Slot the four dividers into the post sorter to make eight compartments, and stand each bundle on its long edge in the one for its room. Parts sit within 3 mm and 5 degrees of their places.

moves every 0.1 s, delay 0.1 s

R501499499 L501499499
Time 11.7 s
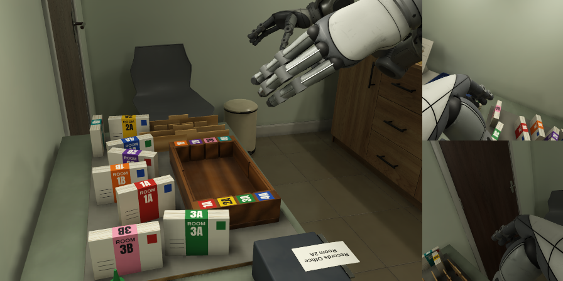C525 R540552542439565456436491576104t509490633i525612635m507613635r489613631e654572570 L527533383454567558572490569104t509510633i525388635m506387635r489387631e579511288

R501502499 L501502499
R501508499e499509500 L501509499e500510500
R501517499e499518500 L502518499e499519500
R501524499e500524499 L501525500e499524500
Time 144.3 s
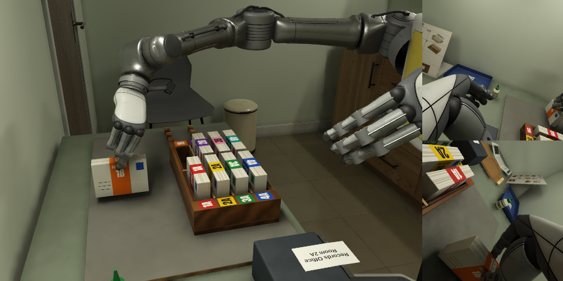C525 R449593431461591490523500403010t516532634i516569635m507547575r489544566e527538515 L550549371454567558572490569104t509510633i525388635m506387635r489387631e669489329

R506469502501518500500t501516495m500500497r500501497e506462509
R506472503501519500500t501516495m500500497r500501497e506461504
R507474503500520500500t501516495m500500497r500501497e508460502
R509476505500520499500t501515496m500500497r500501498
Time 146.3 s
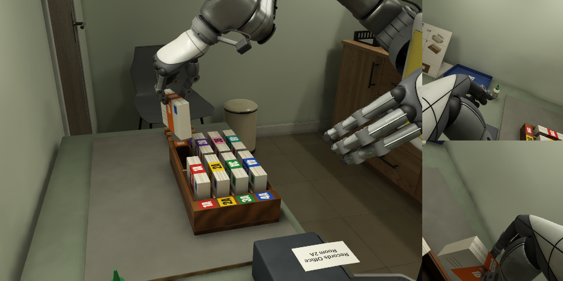C525 R479566450488591539408505460010t516532634i517569635m507549568r489547560e545486517 L550549371454567558572490569104t509510633i525388635m506387635r489387631e669489329

R511520508501512499500t501516495
R507519505501507500500t501515496
R503511502t501515496
Rt501515496
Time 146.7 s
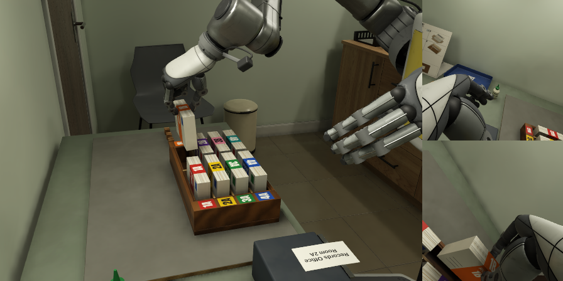C525 R483574453495591541403505475010t516532634i517569635m507549568r489547560e544487514 L550549371454567558572490569104t509510633i525388635m506387635r489387631e669489329

Rt502516495
R502499501t502516495
R501501501t502516495
R500508501500501500500t502515496
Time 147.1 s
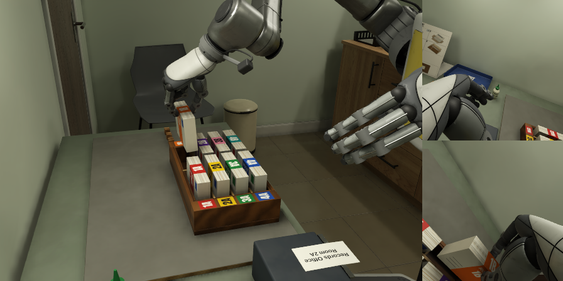C525 R483574453494591541403505475010t516532634i517569635m507549568r489547560e543488513 L550548371454567558572490569104t509510633i525388635m506387635r489387631e669489329

R500516500t502515496
R501523500499501500500t502515496e492512493
R501527500t502516495
R501529501t502516495
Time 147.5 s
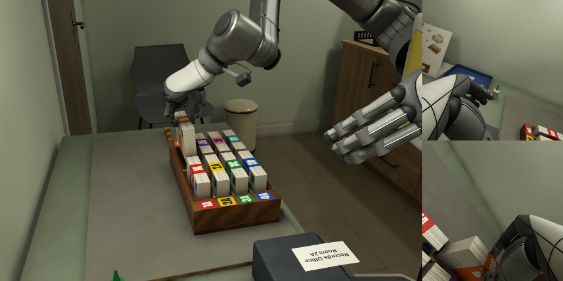C525 R482581452495591541403506476010t516532634i517569635m507549568r489547560e541491512 L550549371454567558572490569104t509510633i525388635m506387635r489387631e669488329

R501529501t502516495
R501523501t502515496
R501516501t502515496
R502511501
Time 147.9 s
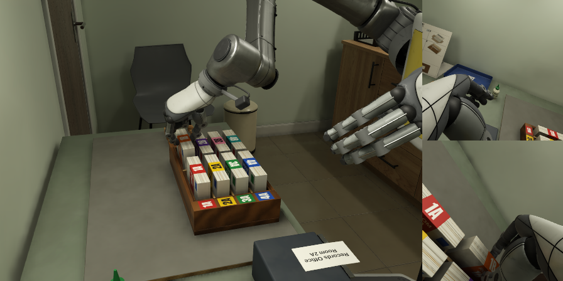C525 R482592452495591541403506476010t516532634i517569635m507549568r489547560e538498511 L550549371454567558572490569104t509510633i525388635m506387635r489387631e669488329

R502508501e498505495
R501505501
hold
hold
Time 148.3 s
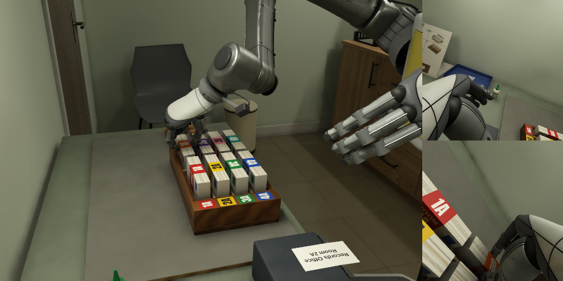C525 R482595452495591541403505476010t516532634i517569635m507549568r489547560e537500510 L550548371454567558572490569104t509510633i525388635m506387635r489387631e669489329

hold
Rt501508498i501492498
R500500501t500501500i500500501
R500500500t500499500i500501500
R500498500
R500491501t500499500i500500499
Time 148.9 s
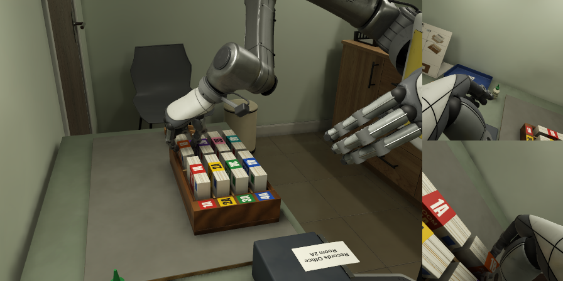C525 R482596452495591541403505476012t515531634i517570636m507549568r489547560e537500510 L550549371454567558572490569104t509510633i525388635m506387635r489387631e669489329

R501480501t500499500i500501500
R503468502t499495500i500505500m500500501
R506459503t499493500i500507500m500499506r500498505e513476505
R513456506m500498508e516471508
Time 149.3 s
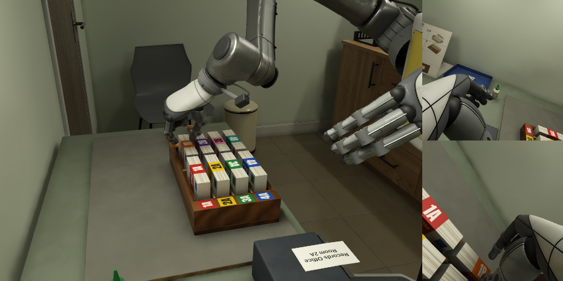C525 R482589452495591541403505476016t515529634i517572635m507549568r489547560e539496511 L550549371454567558572490569104t509510633i525388635m506387635r489387631e669489329

R521457508i499503500m500498508r500499506e519470512
R529463513m500500506r500499506
R535470516m500501504r500499505
R537476516m500500502r500499504
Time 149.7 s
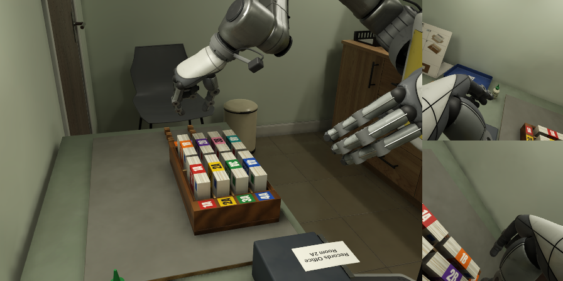C525 R490572455494591540403505476023t514523634i516578635m507546577r489545568e546484517 L550549371454567558572490569104t509510633i525388635m506387635r489387631e669489329

R534482514m500500501
R527487511m500500501e514485509
R518492508
R510496505
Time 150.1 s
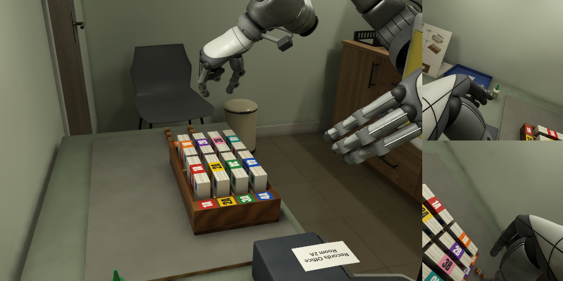C525 R503564460494591540403505476023t514523634i516578635m507547580r489544571e554476524 L550548371454567558572490569104t509510633i525388635m506387635r489387631e669489329

R504498502
hold
hold
hold
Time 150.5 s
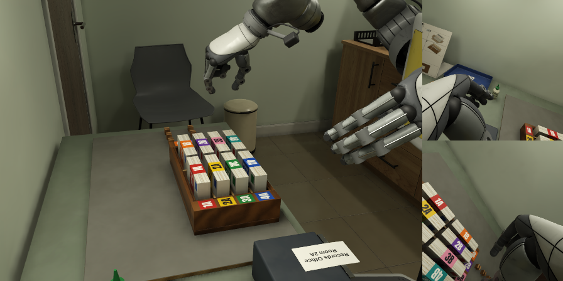C525 R505563461495591541403505476023t514523634i516578635m507547580r489544571e555474525 L550549371454567558572490569104t509510633i525388635m506387635r489387631e669488329

hold
hold
hold
hold
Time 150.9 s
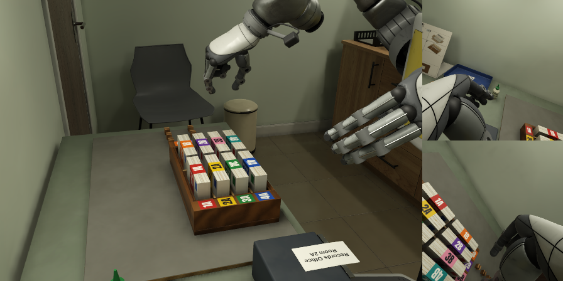C525 R505563461495591541403505476023t514523634i516578635m507547580r489544571e555474525 L550548371454567558572490569104t509510633i525388635m506387635r489387631e669488329

hold
hold
hold
hold
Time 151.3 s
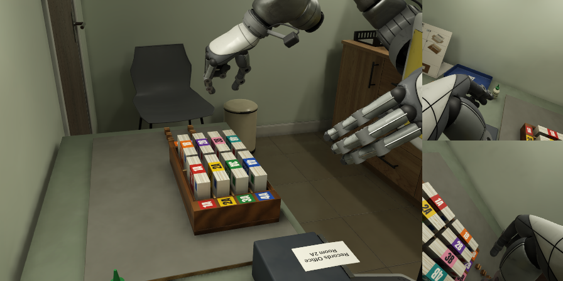C525 R505563461495591541403505476023t514523634i516578635m507547580r489544571e555474525 L550548371454567558572490569104t509510633i525388635m506387635r489387631e669488329

done
